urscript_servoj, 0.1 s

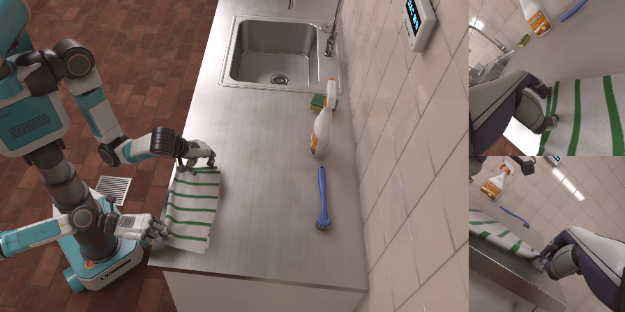R joints 50 22 -76 100 -9 -31 62, 531 152 35, 45 46 -76, 54 54 64, 0, tips 17 45 119, 23 59 122, 5 56 121, -8 28 64, -17 31 56. L joints 14 -1 16 123 -42 -112 45, 390 386 16, 0 1 -100, -9 -100 -1, 45, tips 14 -18 122, 24 -77 123, 7 -78 123, -9 -31 78, -18 -32 70. Torso joints 450. Camera 1073 -14 1052, -49 39 -78, 62 78 0
servoj([0.8651, 0.3873, -1.3253, 1.7518, -0.1512, -0.5422, 1.0855]) # right
rq_move(255) # right
set_thumb([0.017, 0.045, 0.119]) # right
set_index([0.023, 0.059, 0.122]) # right
set_middle([0.005, 0.056, 0.121]) # right
set_ring([-0.008, 0.028, 0.064]) # right
set_little([-0.017, 0.031, 0.056]) # right
servoj([0.2458, -0.0112, 0.2790, 2.1487, -0.7402, -1.9501, 0.7795]) # left
rq_move(132) # left
set_thumb([0.014, -0.018, 0.122]) # left
set_index([0.024, -0.077, 0.123]) # left
set_middle([0.007, -0.078, 0.123]) # left
set_ring([-0.009, -0.031, 0.078]) # left
set_little([-0.018, -0.032, 0.070]) # left
set_torso([0.450])

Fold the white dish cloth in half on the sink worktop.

servoj([0.8660, 0.3864, -1.3256, 1.7502, -0.1502, -0.5420, 1.0853]) # right
set_thumb([0.017, 0.051, 0.116]) # right
set_index([0.022, 0.054, 0.121]) # right
set_middle([0.006, 0.053, 0.120]) # right
set_ring([-0.008, 0.029, 0.062]) # right
set_little([-0.017, 0.031, 0.058]) # right
servoj([0.2348, -0.0130, 0.2774, 2.1484, -0.7349, -1.9352, 0.7841]) # left
rq_move(120) # left
set_thumb([0.016, -0.014, 0.123]) # left
set_index([0.024, -0.079, 0.123]) # left
set_middle([0.007, -0.079, 0.123]) # left
set_ring([-0.009, -0.031, 0.077]) # left
set_little([-0.018, -0.033, 0.071]) # left
